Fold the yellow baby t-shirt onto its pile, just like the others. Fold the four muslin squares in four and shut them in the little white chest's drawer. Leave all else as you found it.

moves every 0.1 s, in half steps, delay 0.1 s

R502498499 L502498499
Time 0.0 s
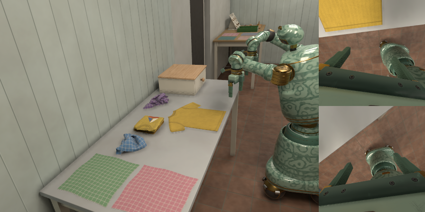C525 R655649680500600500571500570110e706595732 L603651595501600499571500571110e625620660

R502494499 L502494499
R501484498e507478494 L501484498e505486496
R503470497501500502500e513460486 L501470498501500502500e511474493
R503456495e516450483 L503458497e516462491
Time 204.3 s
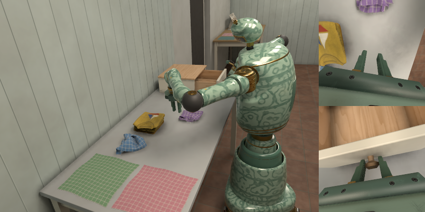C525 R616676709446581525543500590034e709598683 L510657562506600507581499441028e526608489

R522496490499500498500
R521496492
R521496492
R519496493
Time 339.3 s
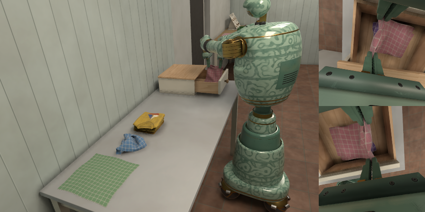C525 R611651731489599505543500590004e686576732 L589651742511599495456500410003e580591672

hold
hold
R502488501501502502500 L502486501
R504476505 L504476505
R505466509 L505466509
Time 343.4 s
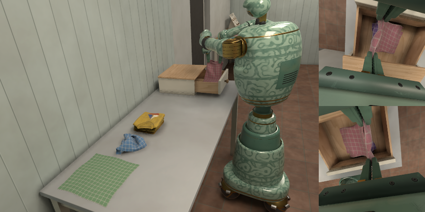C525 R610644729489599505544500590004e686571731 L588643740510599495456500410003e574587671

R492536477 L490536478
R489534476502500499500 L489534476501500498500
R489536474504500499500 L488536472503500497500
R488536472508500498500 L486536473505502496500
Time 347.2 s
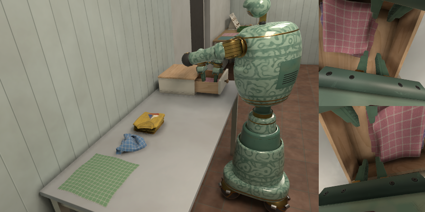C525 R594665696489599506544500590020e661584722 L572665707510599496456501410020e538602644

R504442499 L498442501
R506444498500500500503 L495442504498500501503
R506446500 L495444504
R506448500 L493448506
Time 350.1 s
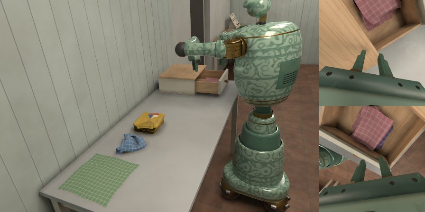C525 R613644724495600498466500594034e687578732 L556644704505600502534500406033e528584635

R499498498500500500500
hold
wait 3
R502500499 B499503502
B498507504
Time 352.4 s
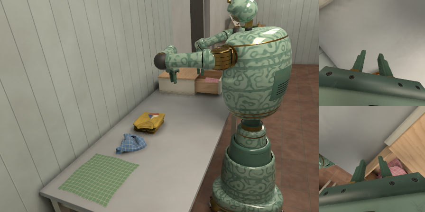C525 R555644670496600497447500585034e625578693 L503644638504600502553500415033e491584565

B484552530
B484554531
B483556532
B483556532
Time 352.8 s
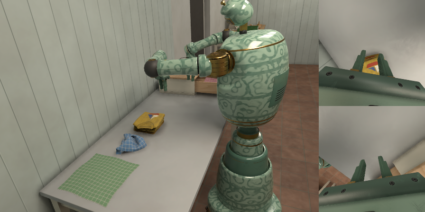C525 R534644643496600497440500580034e602578673 L485644606504600503561500420033e480584533

B483556532
B483557533
B483557533
B483557533
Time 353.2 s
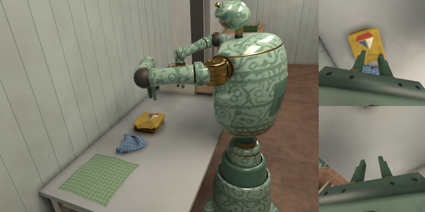C525 R516644617496600497433500574034e579578649 L471644576504600503567500426033e471584498

B483556533
B483556532
B483555532
B483555532
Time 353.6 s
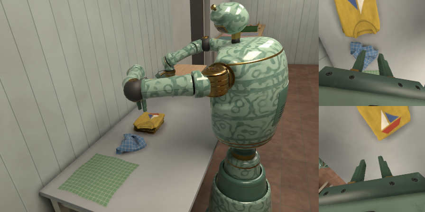C525 R500644585497600496426500568034e559578623 L459644541503600504574500433033e466584463

B484553531
B485552529
B485551529
B485548528
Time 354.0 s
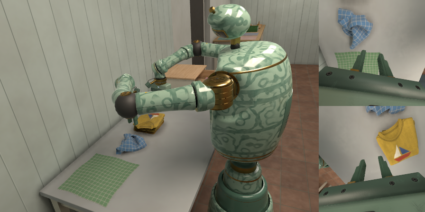C525 R487644554497600496420500561034e543578598 L450644506503600504580500439033e464584430

B486546527
B487544526
B488542524
B488540523
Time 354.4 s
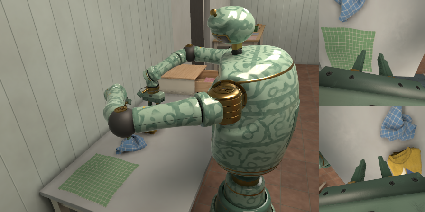C525 R478644527497600496416500554034e531578575 L445644475503600504584500446033e465584401

B489537521
B490534520
B491531518
B492528516
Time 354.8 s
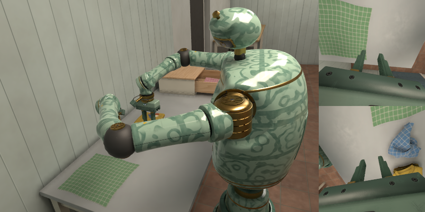C525 R472644502497600496412500548034e522578556 L443644449503600504588500452033e467584379

B493525514
B494522513
B495519511
B496515509
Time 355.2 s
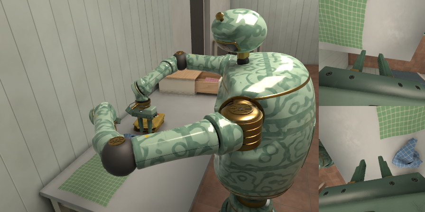C525 R469644489498600496411500545034e518578544 L442644435502600504589500455033e469584365

B497511506
B497508505
B498505503
hold
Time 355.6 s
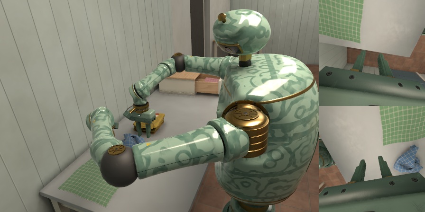C525 R468644483498600495410500544034e516578539 L442644428502600504590500456033e470584359

hold
hold
R493520504 L493520504
R485542506502500499500 L483542505
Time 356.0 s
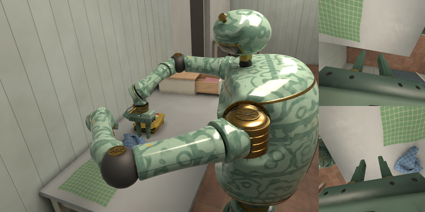C525 R468646483498600495410500544034e516579539 L442646428502600504590500457033e470585360

R477562508 L475560507499500502500
R472568512502500501500 L472568510
R470574512502500501500 L472574512499500504500
R470578512502500501500 L470578510
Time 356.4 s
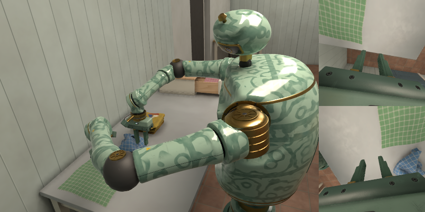C525 R462660485498600497410500544034e514588536 L436660430501600503590501456033e470593365

R468582513504500501500 L465580509499500504500
R468582513 L466580511
R470578512503500503500 L468576511499500504500
R472570512503500503500 L472570510497500505500
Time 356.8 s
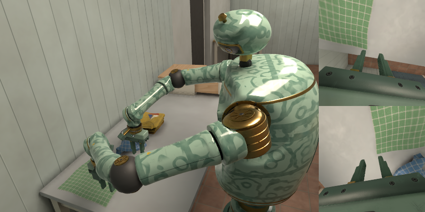C525 R456677488498600499410499543034e512600529 L429677432500600502590501456033e471603374

R474562511 L473562509
R479552508502500501500 L477552508
R489530505 L486530504
L496510501
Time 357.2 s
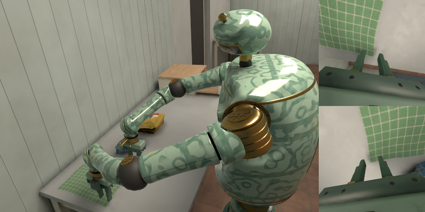C525 R452688490498600501410498543034e512607523 L425687433499600501590502456033e473609383

R500498500
L500498500501500502500
hold
hold
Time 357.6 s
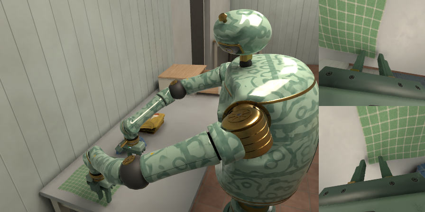C525 R452688490497600501410497543034e512607523 L424688433498600501590503456033e473609383

hold
R499498498
hold
R499498498
hold
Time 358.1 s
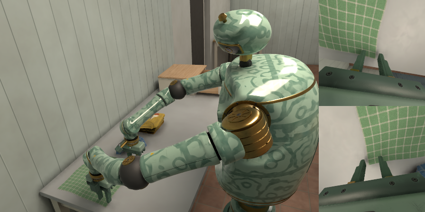C525 R451688490497600501410497543034e512607522 L424688433497600501590503456033e473609383

hold
R500502500 L502502499
R500508500 L502508499
R500512500 L501514498
R501514502 L499514498
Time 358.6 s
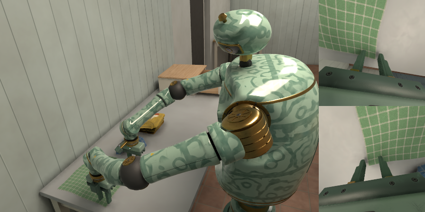C525 R451690490497600501410497543034e512608521 L425690433498600501590503456033e473610383

R502514501500502500500 L499514498
R502514499 L501514498
R500512500 L501512498
R500510500 L500508500
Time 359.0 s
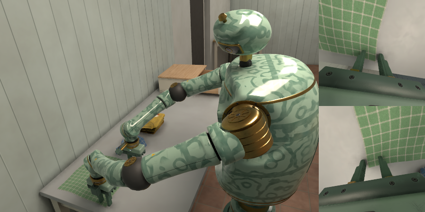C525 R451692490497600501410497544034e512609520 L425692432497600501590503456033e474611384

L500510500
R502506499 L500508500
hold
L500506500
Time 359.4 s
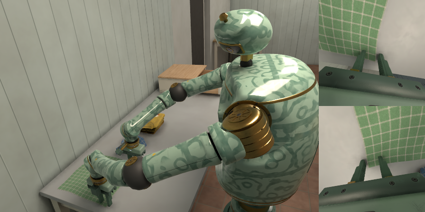C525 R451692490497600501410497544034e512609520 L425692432497600501590503456033e474611385

hold
L500504500
R500506500500500500496 L498504501500500500497
R496504501 L496504501
R494504502500500500496 L494504502500500500496
R495504504 L495504504
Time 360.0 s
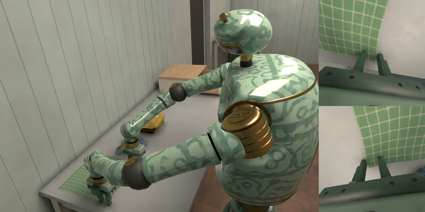C525 R451692490497600502410496544026e512609520 L424692433497600501590503456026e474611386

R497506503498500499496 L495504504500500500496
R495506504 L494504502
R497506503500500500495 L496506501500500500495
R495504504 L496506501
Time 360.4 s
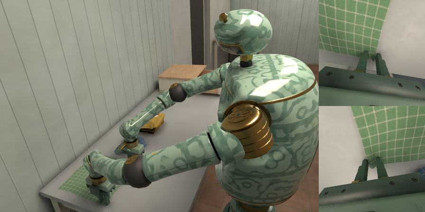C525 R450691490497600501410497544016e512609519 L423692433497600501590503456017e474611387

R497506503500500500496 L496506501500500500496
R495506504 L494504502
R497506503499500498494 L496506501499498498493
R499506502499500498494 L498506501499498498493
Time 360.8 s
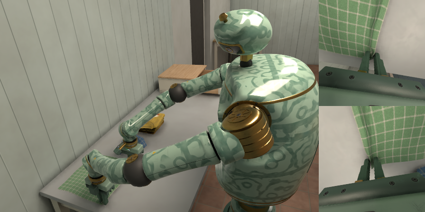C525 R449691491497600501410496544003e511609518 L422692434497600502590504456004e475611389

L499506498500500500495
hold
hold
R501504502
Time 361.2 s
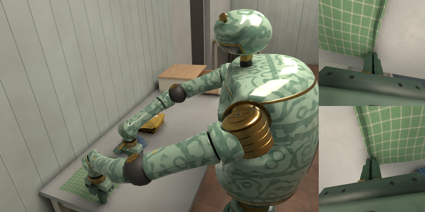C525 R449691491497600501410497544003e511609518 L422692434497600502590504456002e475611389

hold
R501506502
L499504498
hold
L499506498
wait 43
R504496501 L503494497499500496500
R506488500498498499500 L505484496
R510478497498498501495 L509474494
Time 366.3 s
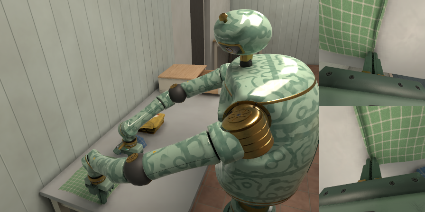C525 R449691491497600501410497544003e511609519 L422691434499600501590502456002e474611388

R517472493 L516470491502500501500
R522474490502500506500 L524472487503500503500
R526482489504500507500 L527480486504500505500
R527486491504500507500 L525486487504500507500
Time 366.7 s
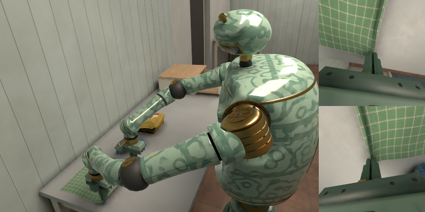C525 R452686489494600501410495544002e513606526 L426686432497600503590504457002e473608377

R523490492504500505500 L522492488
R513496494 L514496492501500502500
R506500498
hold
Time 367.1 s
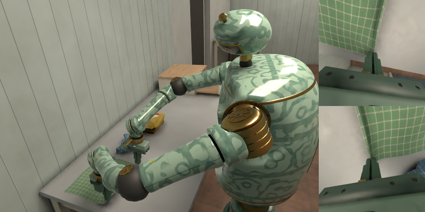C525 R456684487491600503410491543002e514605528 L429684430494600505590508457002e473608372

hold
R515496494501500502500 L517496493501502504500
R529494486502500506500 L532492487504502505500
R540492481504500507500 L541492483504500507500
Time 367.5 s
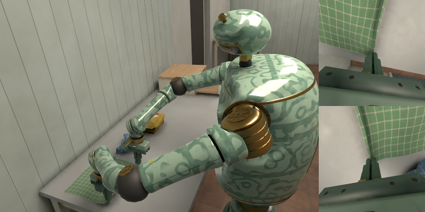C525 R458684486490599503411489543002e514604530 L432684429491599506589510456002e473608367

R542492478504500507500 L545492482504500507500
R544492478504500505500 L546494479504500507500
R547492475502500506500 L550494478504500507500
R553492473502500508500 L554494477504500507500
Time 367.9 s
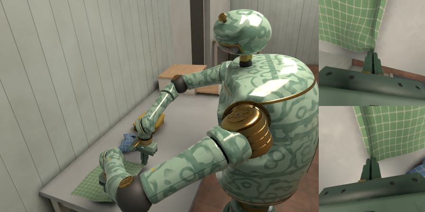C525 R466683482485599506411484543002e516603533 L440683425486599508589516457002e476607356

R557494474504500507500e500490506 L556492477504500507500
R559496474 L559494474e517492454
R561496471 L562498471e516490460
R564498470499500498500 L562498469499500498500
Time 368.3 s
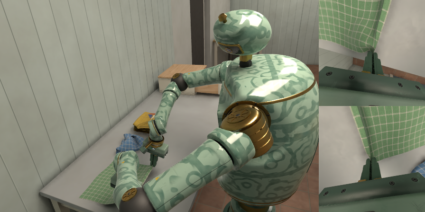C525 R478682476481598508412480543002e516601534 L452681420482598511588521457002e479606346

R566498470497500497500 L566498468499500496500
R569498471 L568498467
R570496469499498496500 L568498469499500496500
R570492469498498494500 L568494467496502495500
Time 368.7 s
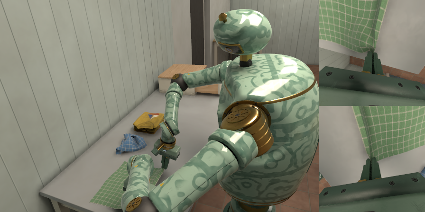C525 R494681469483598506411482543002e515602532 L467681412484598510588519457002e484605338

R566488470497500490500 L566488468495502491500
R552472478494500487500 L551474476492500488500
R530458488494500485500 L529458486492500486500
R498448501494500485500 L498448501492500486500
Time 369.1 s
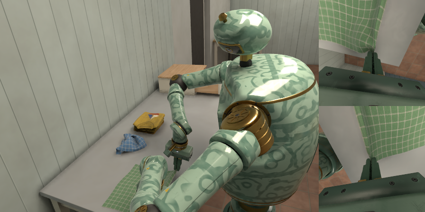C525 R504677464489599503410489543002e514600531 L477677407490599507589512456002e486602334

R472448512494500487500 L475448513492500488500
R456456520495500489500 L456456520495500489500
R451466524495500489500 L449464524495500489500
R447474525495500491500 L447474525495500489500
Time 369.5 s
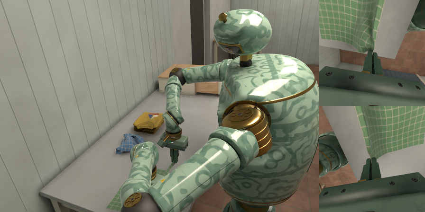C525 R496666467499600498410500543002e515593536 L470666411500600502590501456002e480596340

R447482525495500491500 L447482525495500491500
R449490524496500493500 L451490524496500493500
R451496524496500493500 L452494523496500493500
R456502520498500492500 L454502523496500493500
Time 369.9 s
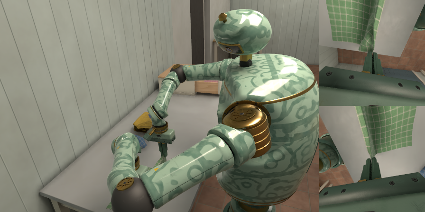C525 R487664472505600495410506543002e516592537 L461664416506600499590494456002e475595349

R458506520498500492500 L456506520496500493500
R461508517496500493500 L462508519496500495500
R467508515496500495500 L469508515496500495500
R482506509499500496500 L482504509
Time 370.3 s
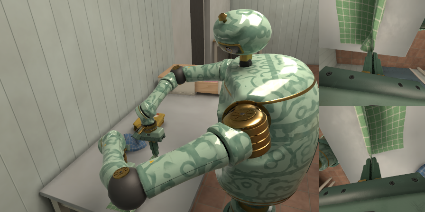C525 R478665476511599493411513543002e515594536 L452665420512599496589488456002e472596357

hold
hold
hold
hold
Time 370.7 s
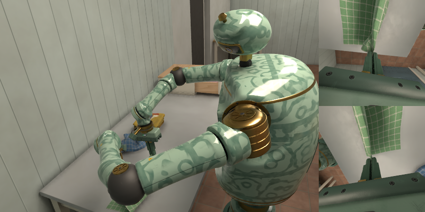C525 R477666477512599493411514543002e515594535 L451665421513599496589487456002e472596358

hold
hold
L502500499499500498500
R507500496 L511504495496500495500
R514500492498500499500 L520506490495500491500
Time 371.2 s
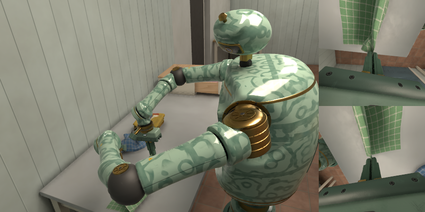C525 R477666476512599493411514543002e515594535 L452666420515599494589484457002e472596359

R520500490 L527510486494500487500
R520502490499502498500 L531514485494500485500
R520504490499502498500 L533520485491500484500
R518506491499500496500 L531522485491500484500
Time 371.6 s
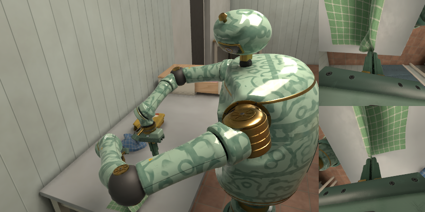C525 R481666474513599491411515543002e515594536 L458670417525596489586472458002e472597359

R507510496496500495500 L519522493491500482500
R496512501 L502520501491500482500
R480512510499500496500 L482516509492500486500
R469508515499500496500 L469512515495500489500
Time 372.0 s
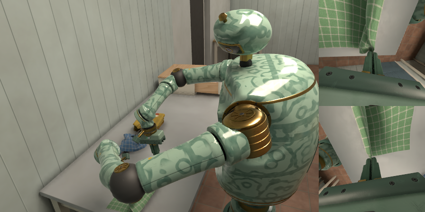C525 R479669475517598490412519543002e515596535 L457674418537592484582460460002e471600366

R463508518 L463510516495500491500
R463512518498500499500 L463510518495500491500
R465516518497500497500 L467514517496500493500
R469518515 L471518514496502495500
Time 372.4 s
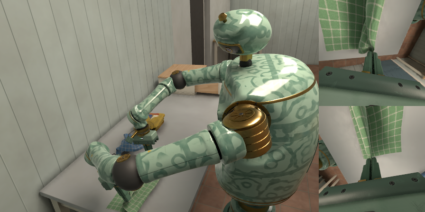C525 R471672479519597488412522543002e514599532 L450677421543588481579453461002e471603379

R472520512499500498500 L476518511497502497500
R476520511499500498500 L478518510497500497500
R482520509499500498500 L482518509
R484516509 L486516508499500498500
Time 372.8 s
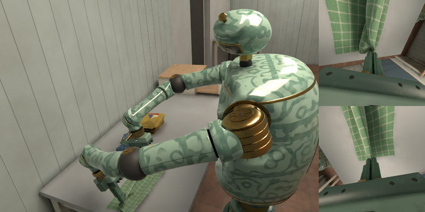C525 R467676481521597488413524543002e513602528 L446680423545587480578451462002e473606391

R491510505 L493508504
hold
hold
hold
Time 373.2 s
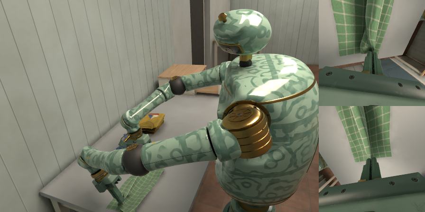C525 R466677482520597488413524543002e512603527 L445681424546587480578450462002e474607394

L500500500
R505494496 L504496499
R515486494 L513486494501500502500
R522478490501500502500 L520478488501500504500
R527476486 L525476487502500506500
